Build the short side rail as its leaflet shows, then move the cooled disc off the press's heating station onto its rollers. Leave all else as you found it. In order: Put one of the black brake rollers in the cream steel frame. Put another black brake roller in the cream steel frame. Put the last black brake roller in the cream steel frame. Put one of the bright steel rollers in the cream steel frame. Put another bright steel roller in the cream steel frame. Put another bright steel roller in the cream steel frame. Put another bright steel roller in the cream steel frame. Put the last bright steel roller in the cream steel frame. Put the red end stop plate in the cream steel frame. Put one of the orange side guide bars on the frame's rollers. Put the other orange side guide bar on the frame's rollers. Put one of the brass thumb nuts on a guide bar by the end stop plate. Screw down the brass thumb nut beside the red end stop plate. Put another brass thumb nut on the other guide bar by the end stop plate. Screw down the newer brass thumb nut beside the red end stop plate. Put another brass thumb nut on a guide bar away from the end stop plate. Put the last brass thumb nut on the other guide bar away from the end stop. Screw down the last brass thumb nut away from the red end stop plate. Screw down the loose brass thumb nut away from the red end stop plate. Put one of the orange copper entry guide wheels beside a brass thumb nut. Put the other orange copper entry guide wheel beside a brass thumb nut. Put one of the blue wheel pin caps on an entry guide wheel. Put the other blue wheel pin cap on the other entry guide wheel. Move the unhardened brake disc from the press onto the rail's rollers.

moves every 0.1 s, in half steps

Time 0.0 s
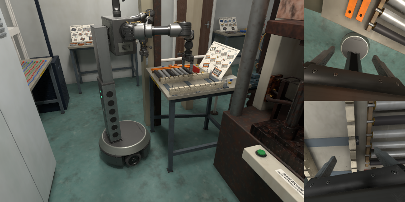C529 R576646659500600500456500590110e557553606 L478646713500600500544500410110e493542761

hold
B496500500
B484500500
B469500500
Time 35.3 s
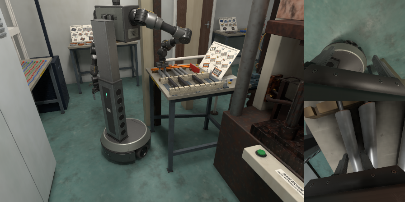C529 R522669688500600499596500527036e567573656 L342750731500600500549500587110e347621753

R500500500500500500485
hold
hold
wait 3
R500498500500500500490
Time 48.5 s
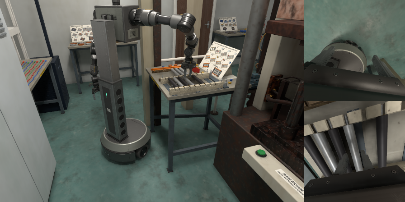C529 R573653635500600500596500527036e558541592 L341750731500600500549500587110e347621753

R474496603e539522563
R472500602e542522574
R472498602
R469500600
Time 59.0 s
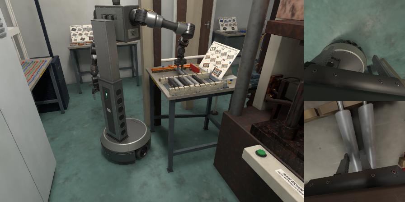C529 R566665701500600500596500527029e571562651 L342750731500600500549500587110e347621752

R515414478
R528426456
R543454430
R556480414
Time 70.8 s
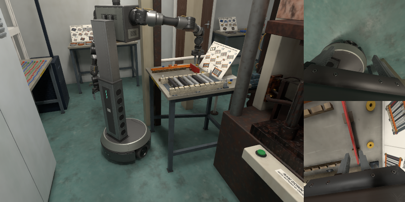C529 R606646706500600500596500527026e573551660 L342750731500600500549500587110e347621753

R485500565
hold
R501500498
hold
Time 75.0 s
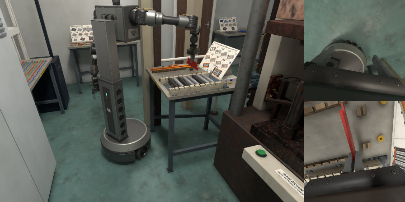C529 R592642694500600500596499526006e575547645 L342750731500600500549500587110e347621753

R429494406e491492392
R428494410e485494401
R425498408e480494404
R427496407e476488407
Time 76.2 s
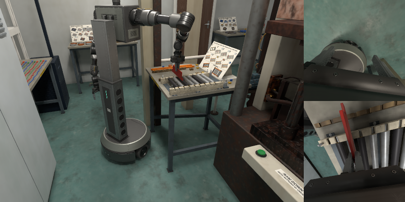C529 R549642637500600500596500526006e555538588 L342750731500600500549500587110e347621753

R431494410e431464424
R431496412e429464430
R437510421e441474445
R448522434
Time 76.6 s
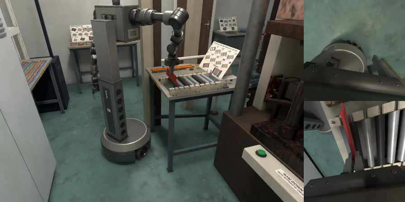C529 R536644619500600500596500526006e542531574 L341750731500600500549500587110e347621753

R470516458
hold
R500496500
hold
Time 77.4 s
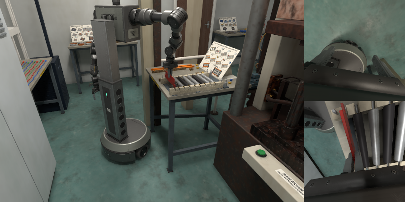C529 R534647616500600500596500527006e540531572 L342750731500600500549500587110e347621753

R501530503
R500528500e529510525
R498522499e530508523
R498518499500500500510
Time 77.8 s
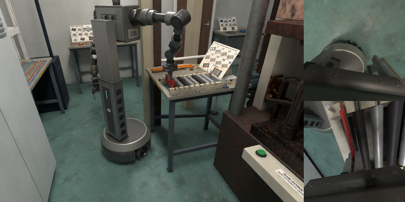C529 R534654615500600500596500527006e546533577 L342750731500600500549500587110e347621753

R499508502
hold
hold
hold
hold
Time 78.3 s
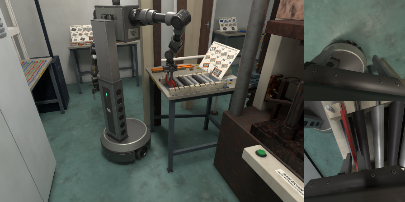C529 R534654616500600500596500527016e547534578 L342750731500600500549500587110e347621753

R503464507
R507432519500502500540
R520438550498516499540
R533466583498532499540
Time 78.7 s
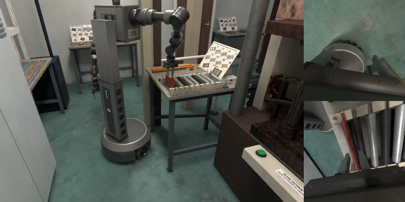C529 R536644620500600500597500523032e544531576 L341750731500600500549500587110e347621753

R546488604500538500527
R550498611500538500500
R545502612500538500500
R536500611500540500500
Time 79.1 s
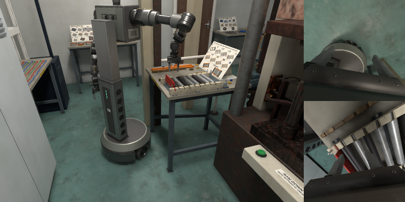C529 R545643643500600500600500495059e558540592 L342750731500600500549500587110e347621753

R529498611498540499500
R526498614498540499500e556532613
R524500615500540500500e547522616
R522502614500540500500
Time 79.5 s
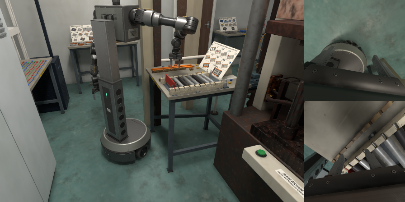C529 R550643666500600500594500467059e569547615 L342750731500600500549500587110e347621752

R515502614500540500500
R509500615500540500500
R501498616500540500500e516510619
R498498617501540498500e510494625
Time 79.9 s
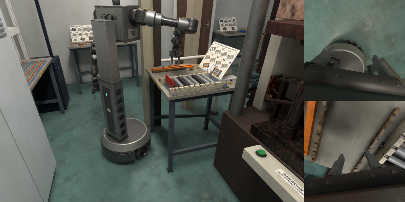C529 R552643690500600500581500441059e574551639 L342750731500600500549500587110e347621753

R494500616500540500500e502488629
R492500615500538500500e493488624
R486500616500538500500e485498618
R480498615501540498500
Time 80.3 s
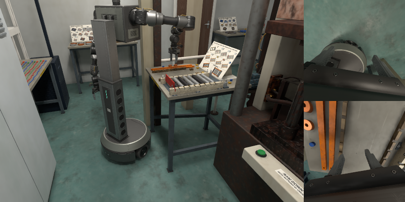C529 R550643714500600500561500421059e573549664 L342750731500600500549500587110e347621753

R476498614501540498500
R473500612500538500500e464494611
R470500615500538500500e456490611
R471498606501534498500e454498597
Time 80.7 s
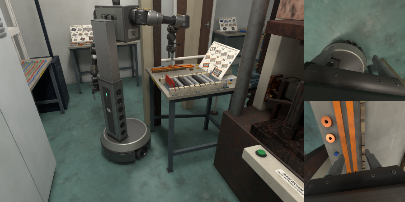C529 R545643738500600499537500407059e565549687 L342750731500600500549500587110e347621753

R481500567501522498500e467502562
R494500523e488500521
hold
hold
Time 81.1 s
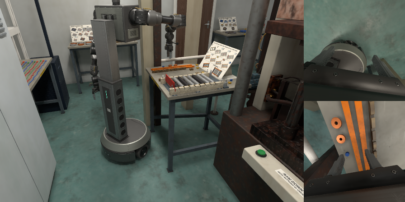C529 R542643747500600500527499404059e561549695 L341750732500600500549500587110e348621752

hold
R499500502
hold
R498500503
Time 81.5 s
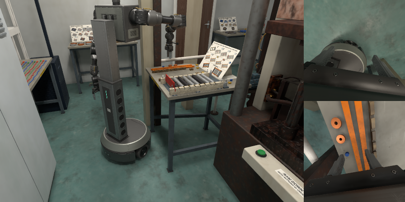C529 R542643747500600500528500404059e561549695 L342750731500600500549500587110e348621752

hold
hold
hold
hold
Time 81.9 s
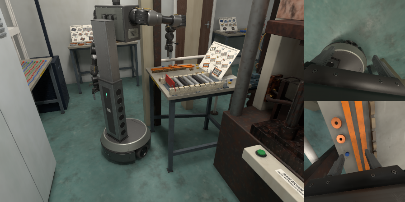C529 R542643747500600500528500404059e561549695 L342750731500600500549500587110e348621752

R477500494500502500500
R459500486
R465500488
hold
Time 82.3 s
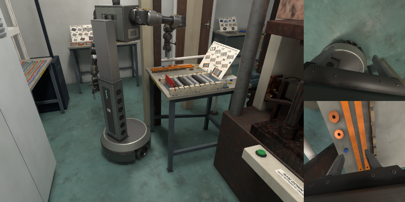C529 R536643745500600500527500404059e560550695 L342750731500600500549500587110e348621752

hold
R502500501499500502500
hold
hold
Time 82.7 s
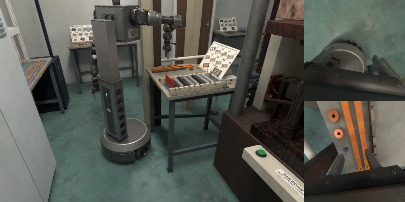C529 R536643745500600500527500404059e560550696 L342750731500600500549500587110e348621752

R527536506500500500478
R556572514
R571594517
R568590517503500499500
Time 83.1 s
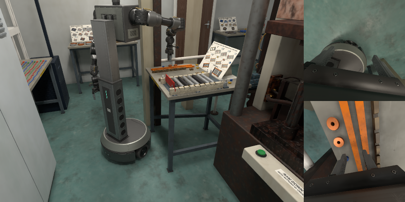C529 R545655748499600499527499404038e558557696 L342750731500600500549500587110e348621752

R544588510
R517578504
R500552500
R500528500
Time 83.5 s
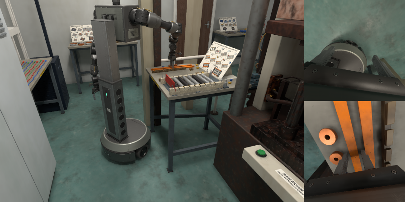C529 R550671749500600500527500404037e553566699 L342750731500600500549500587110e348621752

R500512500
R500504500500500500500
R500500500
R500500500500500500478
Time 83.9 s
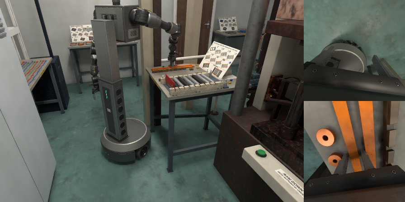C529 R550672749500600500527500404037e553567699 L342750731500600500549500587110e348621752

hold
R500500500
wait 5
R501500498
hold
hold
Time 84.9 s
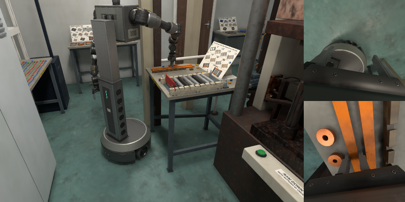C529 R550672749500600500527500404024e553567699 L342750731500600500549500587110e348621752

R501462498
R501426498
R502402501e533432486
R499402494
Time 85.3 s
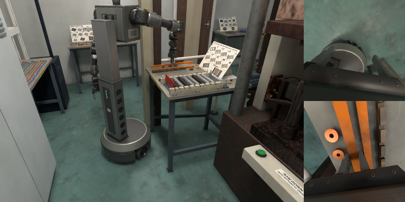C529 R551661748500600500527500404024e557560696 L342750731500600500549500587110e347621753

R506408477
R511422455
R517452425
R524476400
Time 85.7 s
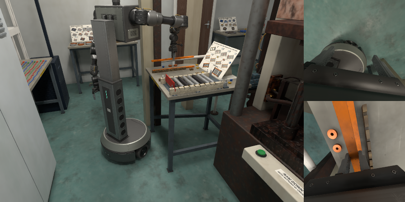C529 R553645740500600500527500404024e565550686 L342750732500600500549500587110e347621753

R525492389
R525496389
R525498389
R524498390e520488395
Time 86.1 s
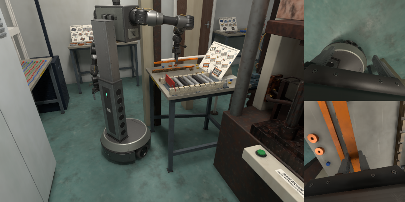C529 R559645717500600500527500404024e573549664 L342750731500600500549500587110e347621753

R522498392e514484394
R524498390
R525498389
R525498389
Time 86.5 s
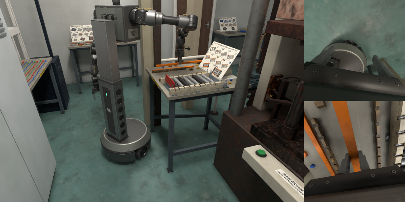C529 R564645694500600500527500404024e575546642 L342750731500600500549500587110e347621753

R524498390
R524498390
R524496393
R525498391
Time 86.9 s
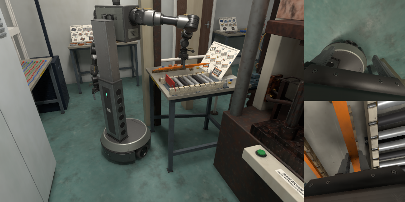C529 R569645672500600500527500404024e571544620 L342750731500600500549500587110e347621753

R522512404
R517524422
R510518453
hold
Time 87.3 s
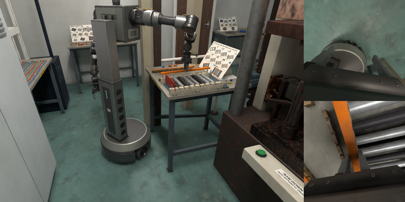C529 R573649655499600501526501404024e566543606 L342750731500600500549500587110e347621753

hold
hold
hold
hold
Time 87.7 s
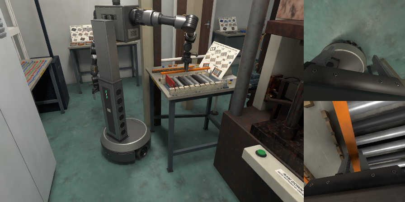C529 R573649655500600500526500404024e566543606 L342750731500600500549500587110e347621753

hold
hold
hold
R497498501500498500500
R495498504500496500500
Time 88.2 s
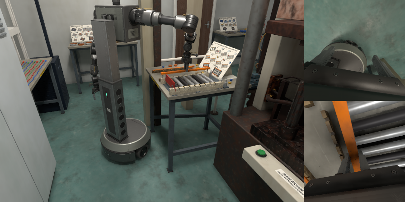C529 R573649655500600500527500404024e566543606 L342750731500600500549500587110e347621753

R497502505
R498506503
R499508502
R500508500
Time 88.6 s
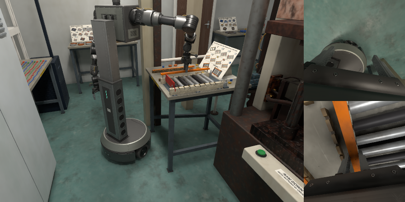C529 R573650656500600500528500404024e567544607 L342750731500600500549500587110e347621753

R500506500
R498508499
R498508499
R498510499
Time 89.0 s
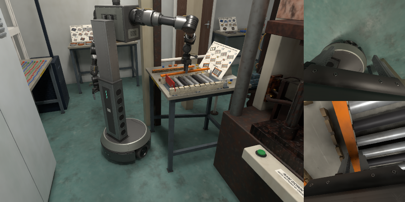C529 R573652656500600500528500404024e567545608 L342750731500600500549500587110e347621753

R498510499
R499508502
R499508502
R499508502
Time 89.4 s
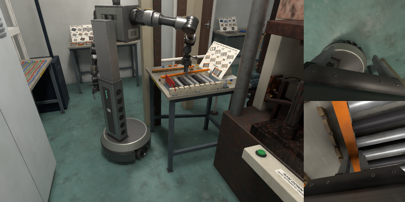C529 R573655656500600500527500404024e567546609 L342750731500600500549500587110e347621753

R499506502
R499506502
R499508502
R500510500e503500507
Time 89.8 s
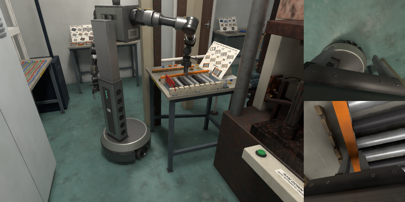C529 R573657656499600500527500404024e568547610 L342750731500600500549500587110e347621753

R500506500e503498507
hold
hold
R499502502499500497510
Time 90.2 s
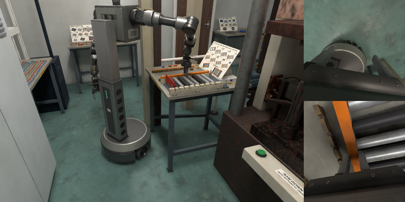C529 R573658656499600500527500404024e568547611 L342750731500600500549500587110e348621753

hold
hold
hold
R500494500
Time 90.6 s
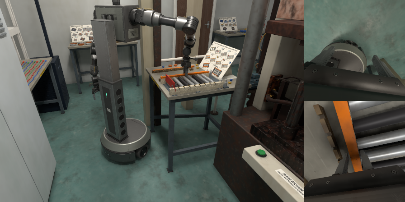C529 R573658656500600500527500404034e568547612 L342750731500600500549500587110e347621752

R498464499
R498434503500500500526
R489426524
R478440550
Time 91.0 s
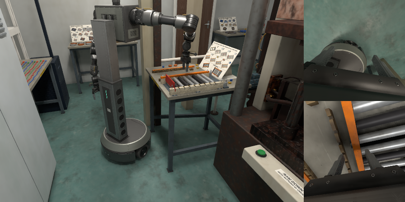C529 R571646659500600500527500404060e567543608 L342750731500600500549500587110e348621752

R469466578
R465488595
R461498600e530508598
R459500600e526508604
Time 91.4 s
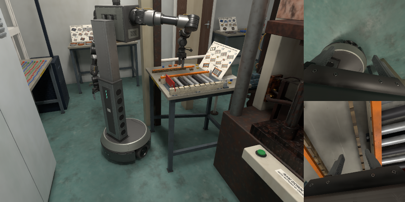C529 R564643679500600500527500404060e572544624 L342750731500600500549500587110e347621753

R458498597e519508607
R457500599
R459500600
R459500600
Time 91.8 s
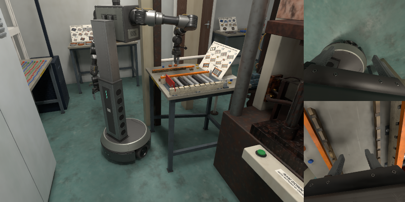C529 R555643699500600499527499404060e575546646 L342750731500600500549500587110e347621753

R459500600
R459500600
R459500600502502501500
R457500599e475502601
